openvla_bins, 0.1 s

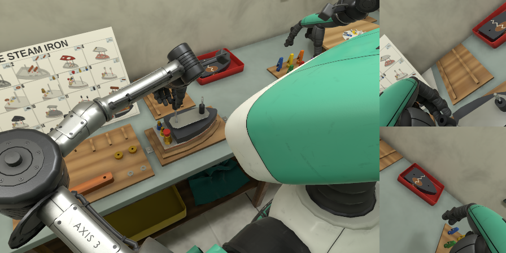R 330 -217 737, 2 66 75, -45 -66 59, 96, tips 15 -12 123, 24 106 124, 6 106 125, -10 40 66, -21 40 59. L -40 -72 717, 1 66 76, 46 67 -58, 11, tips 15 -33 124, 22 -59 126, 4 -59 126, -13 -53 122, -28 -55 110. Base. Camera 655, -2 -67 -75

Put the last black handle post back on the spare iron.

128 128 128 128 128 128 255 128 128 128 128 128 128 128 128 128 128 128 128 128 128 128 128 133 134 128 128 128 0 128 128 128 128 128 128 128 128 128 128 128 128 128 128 128 128 128 128
